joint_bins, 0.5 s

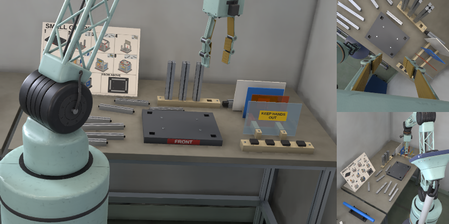R joints 47 23 107 -1 51 -77, 489 -503 315, -1 0 -100, 51 -86 0, 84. Torso joints 161. Base. Camera -1125 -141 888, 89 -12 -44, -8 -99 9

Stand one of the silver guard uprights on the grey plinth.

102 140 112 129 133 83 90 128 128 128 128
